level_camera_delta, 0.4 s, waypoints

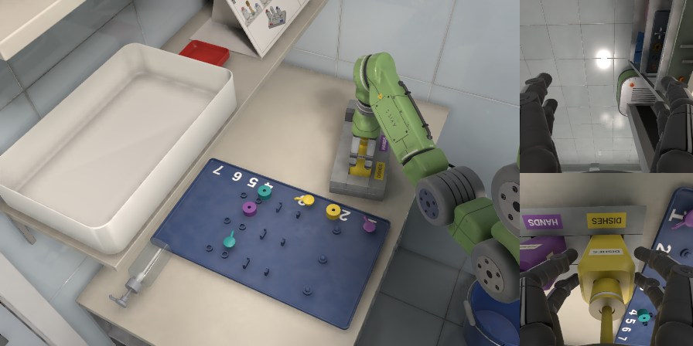R 200 918 818, 0 100 1, -27 1 -96, 67, tips 18 -42 146, 18 42 146, -18 41 146, -18 -41 146. L -259 910 107, 0 100 0, 51 0 86, 126, tips 18 74 147, 18 -74 147, -18 -74 147, -18 74 147. Base. Camera 1873, -5 77 64, 100 7 0

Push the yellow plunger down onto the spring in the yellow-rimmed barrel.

R500506499499500500501t500500500i500500500m500500500r500500500 L499500501500500500500 B500500500
